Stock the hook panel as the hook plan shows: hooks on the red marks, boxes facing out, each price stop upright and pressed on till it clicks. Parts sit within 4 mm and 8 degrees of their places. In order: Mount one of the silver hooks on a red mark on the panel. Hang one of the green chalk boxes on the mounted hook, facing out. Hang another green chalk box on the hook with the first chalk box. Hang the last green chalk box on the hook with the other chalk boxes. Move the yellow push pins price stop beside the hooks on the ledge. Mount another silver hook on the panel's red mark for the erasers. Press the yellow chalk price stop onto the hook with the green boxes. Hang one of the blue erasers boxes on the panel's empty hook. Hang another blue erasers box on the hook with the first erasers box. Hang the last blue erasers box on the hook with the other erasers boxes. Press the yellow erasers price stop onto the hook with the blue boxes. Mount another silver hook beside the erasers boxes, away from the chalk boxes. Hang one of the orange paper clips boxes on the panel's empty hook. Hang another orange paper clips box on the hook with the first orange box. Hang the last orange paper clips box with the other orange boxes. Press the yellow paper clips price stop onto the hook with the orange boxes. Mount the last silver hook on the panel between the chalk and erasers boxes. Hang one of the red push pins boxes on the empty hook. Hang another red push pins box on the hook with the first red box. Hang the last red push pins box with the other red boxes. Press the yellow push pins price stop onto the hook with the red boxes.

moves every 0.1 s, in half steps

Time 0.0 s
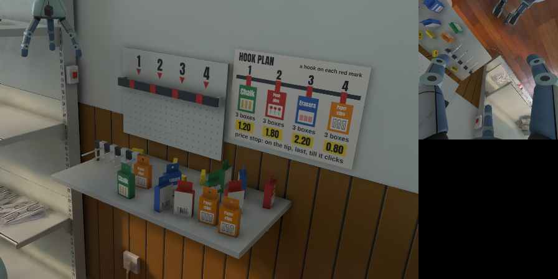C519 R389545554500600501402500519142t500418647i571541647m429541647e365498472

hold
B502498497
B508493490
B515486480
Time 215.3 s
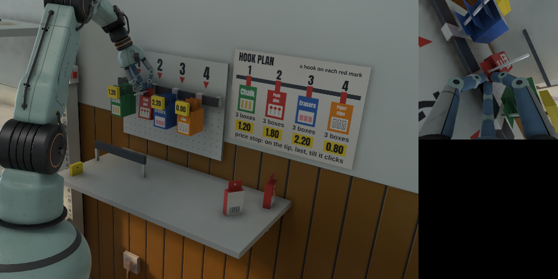C519 R449580611545589506411545509009t500487646i512507647m491505646e414509522

R500498502m497501500
R495488503
R491476502
R490464488502504502500m498501501
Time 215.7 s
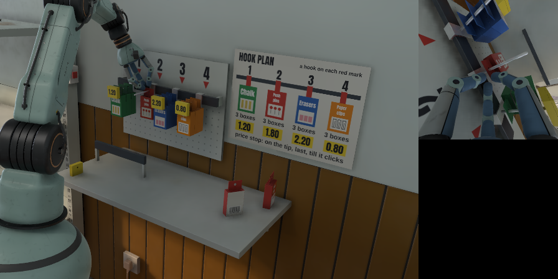C519 R448578612545589506411545509011t500487646i512508647m488506646e413509522

R496458467505512507500t500499500
R525464436509526514500
R556476411514540521500
R575486401515548525500
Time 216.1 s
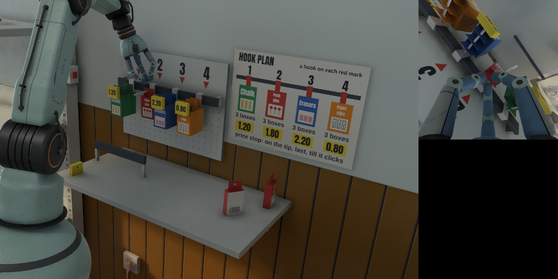C519 R453571599537593506411534529012t500486646i512508647m487507646e415503510

R580492404513550525500t500499500
R584496404510554522500m500501500
R586500405508554522500
R588506405506554522500
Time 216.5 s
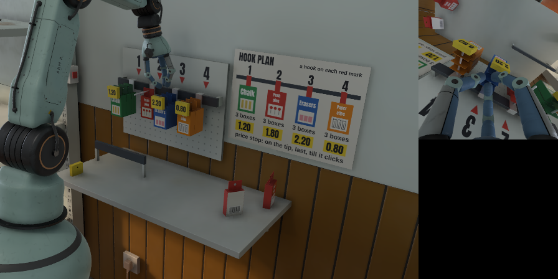C519 R470570578522598503424515564013t500486646i512508647m488507646e419499499

R587512409504556521500
R588524413502556521500
R590534416498558518500
R590546424497558518500
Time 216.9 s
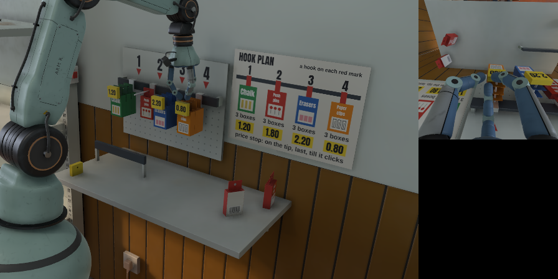C519 R489575559507600500456503590013t500485646i512508647m488507646e425500497

R589556432495558517500
R590566436493560517500
R587572440491560517500
R587576444489558514500
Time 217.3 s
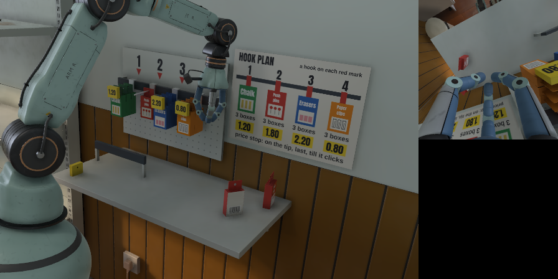C519 R508588545492600495498504600013t500485646i512508647m488507646e442507502

R586580446485558513500
R583580449483558513500
R581582451483556513500
R572580455484550511500
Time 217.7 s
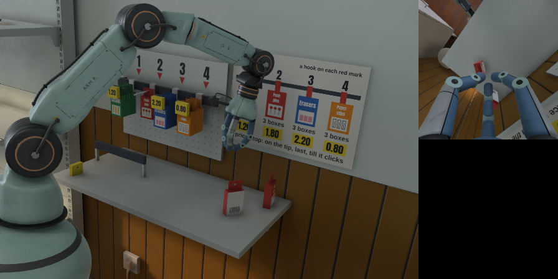C519 R526606533477597491539518590013t500485646i512508647m488507646e463523505

R558572463484540509500
R538552475489526504500
R519534485494516501500
R505516493
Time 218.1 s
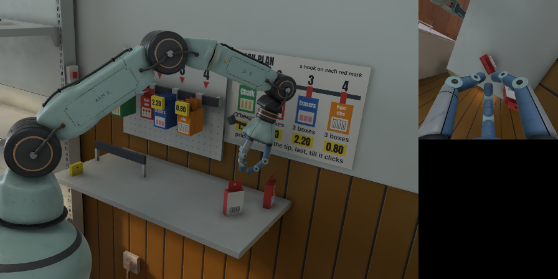C519 R535617527470595489557527577013t500485646i512508647m488507646e475535505

hold
R500500500500500500500
hold
hold
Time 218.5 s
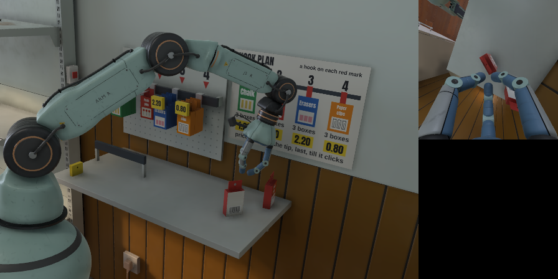C519 R535618527470595489558528577013t500485646i512508647m488507646e475536505

R496512497500498500500t500498500i502501500m498501500
R493522496
R489530496500498500500
R489532496i501500500
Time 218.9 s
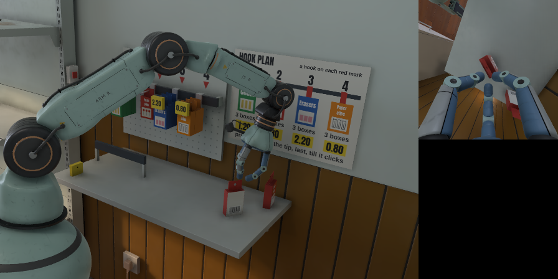C519 R533623526470595488557528577017t500484646i514508647m486508646e475535505

R491526496
R494518497
hold
R500502500
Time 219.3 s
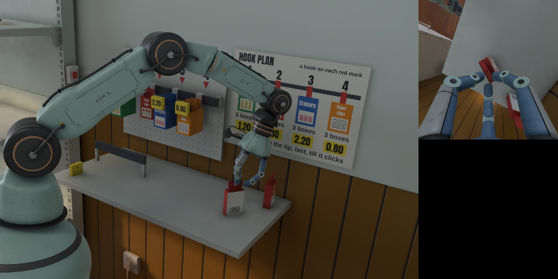C519 R532626525470595488557527577017t500484646i514508647m486508646e475536505

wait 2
Rt500504500i495497500m504498500
hold
Rt500504500m504497500
Rt500504501i495497500m504497500
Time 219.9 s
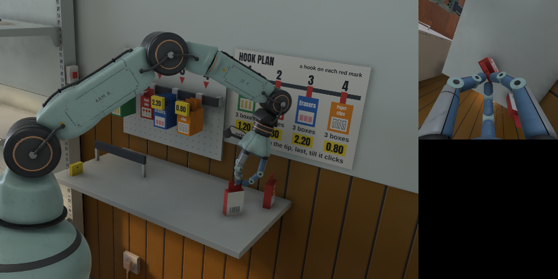C519 R532626525470595488557527577008t500488646i510506647m489506647e475535505

Rt500504501i495497500m504497500
Rt500505500i495497500m504498500
Rt500502499i497498498m502500499
Rt500505497i492496495m506497496
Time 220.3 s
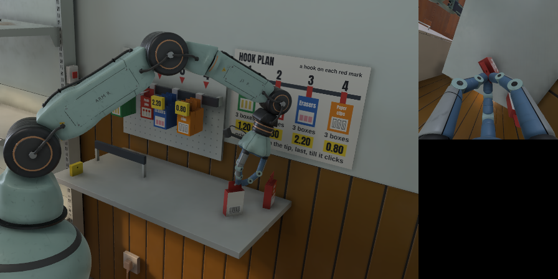C519 R532626525470595488557527577003t500490647i508505648m491504647e475535505

Rt500509495i487493492m511494493
Rt500511494i485491490m514493491
R498492502500498500500
R495478503500494498500i486490490m512495493
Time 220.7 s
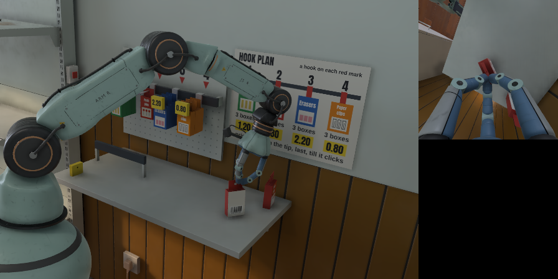C519 R532625525470595488556527578000t500492646i507505647m493502645e475535505

R478464510505484497500m512496494
R447452520511470494500
R419446529514456493500
R400448533516446491500
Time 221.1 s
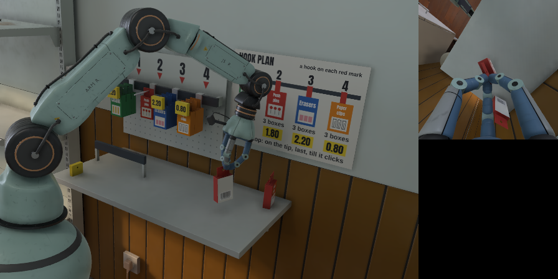C519 R519615530478597489535518592000t500492646i507505647m493502646e463522505

R393454534516442489500
R393456536514440489500
R393458538510438490500
R392460540508438491500i487489491m513497493
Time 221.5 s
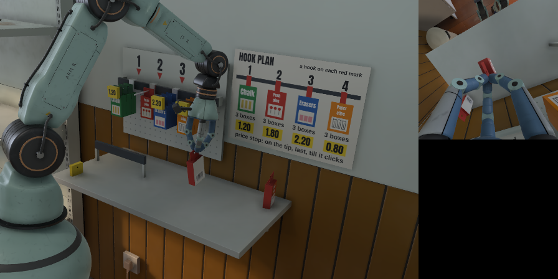C519 R496606538492599492491508599000t500492646i507504647m494502645e440506501

R394460542506438491500
R395460547504438491500
R398460553500436490500i486490490m512498493
R401462558498436491500
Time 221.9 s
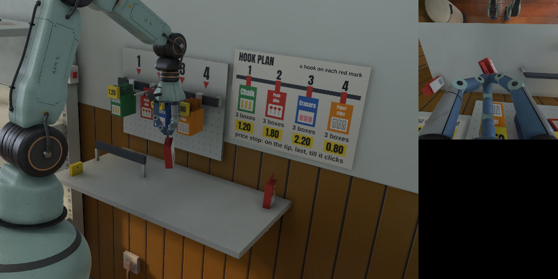C519 R474598549505600492447509584000t500492646i507504647m494502645e422499495

R404464563495436493500m512498494
R407464567491438494500
R410462576489438494500i486489490
R415464581487442493500
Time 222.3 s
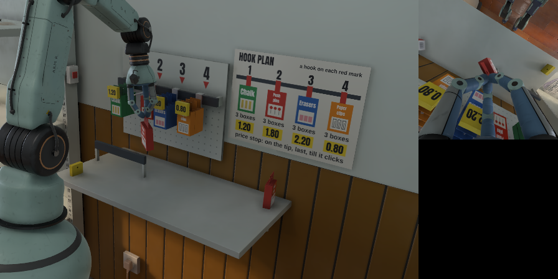C519 R454590564515598489415518550000t500493646i507504647m494502645e416498494

R420466586485444495500
R427468592483446495500m512499494
R439472594485452495500
R456478589487462495500
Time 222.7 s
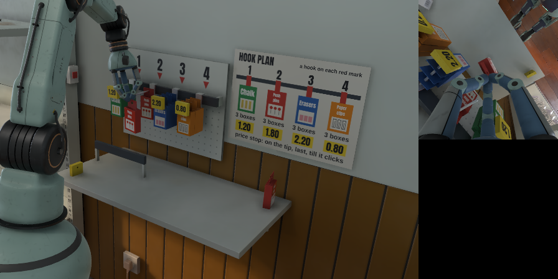C519 R439583584525596485404527512000t500493646i507504647m494502645e414502507

R476486573488474498500
R492494549492486498500
R500498529498494500500
hold
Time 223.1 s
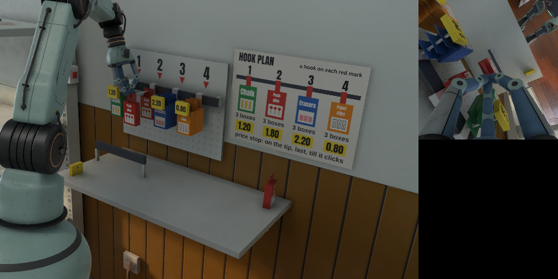C519 R437581593527595483404528502000t500493646i507504647m494502645e414507518

Rm512499494
hold
hold
R502500502496500499500
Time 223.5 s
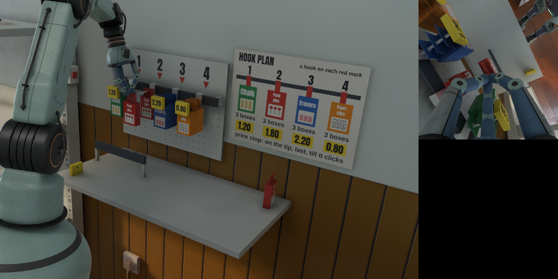C519 R437581593527595483404528502000t500493646i507504647m494503645e414507518

R503498505494500501500
R504498509494500501500
R507500514494500501500
R511500516
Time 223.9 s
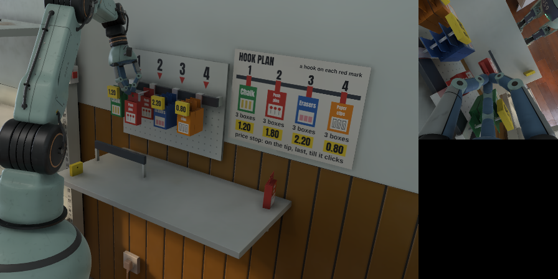C519 R439581595527594478404528500000t500493646i507504647m494503645e414510523

R514500521t500510494m512500494
R519500530
R523498539
R526500542t500509495i486488490m511500495
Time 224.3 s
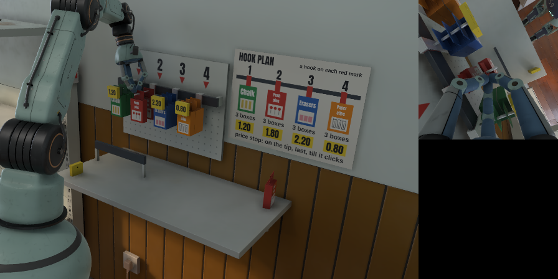C519 R443580602527594478404527500000t500493645i507504647m494503645e416514529

R525500538
R519500528
R511500518
hold
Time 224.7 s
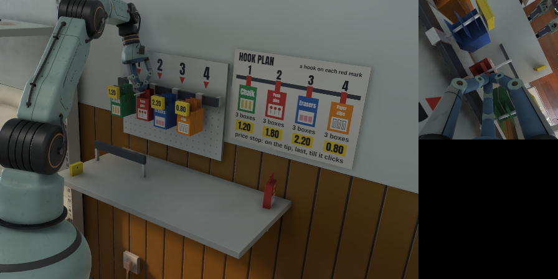C519 R447581608527594478404527500000t500493645i508504647m494503645e417520535

R498500498
hold
hold
hold
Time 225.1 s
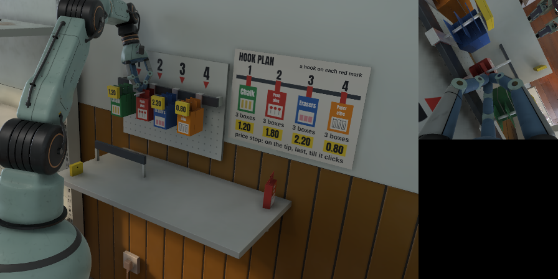C519 R446581607527594478404528500000t500493645i508504647m494503645e417520535

hold
R500500498t500508496i488490492m508499497
Rt500503499i495496497m504500499
R500500500t500499500i501500500m499500500
